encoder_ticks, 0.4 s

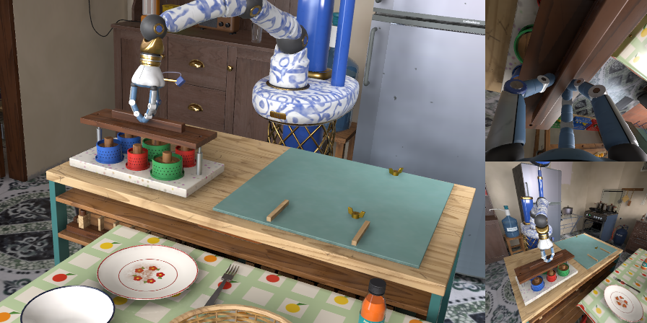R joints 4 59 -31 53 34 64 -32, 698 -183 165, 19 1 -98, 98 -1 19, 11, tips 0 -27 146, 5 5 146, -4 5 146. Torso joints 567. Base. Camera 2033 747 698, -84 -39 -38, -44 90 6
2096,2722,1694,2653,2437,2779,1686,11,0,-27,146,5,5,146,-4,5,146,567,0,0,2048

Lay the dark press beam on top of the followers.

2096,2730,1700,2669,2439,2757,1679,27,0,3,131,-26,-15,115,28,-17,113,567,0,0,2048
